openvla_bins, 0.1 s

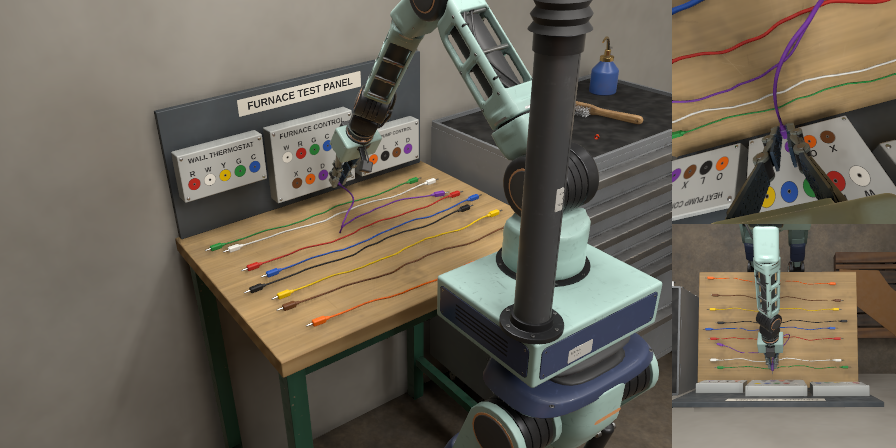R 7 -113 1644, -25 50 83, -85 29 -43, 11. Base. Camera 785, -6 -87 -48

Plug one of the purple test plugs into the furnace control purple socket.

125 127 131 128 128 128 1 128 128 128
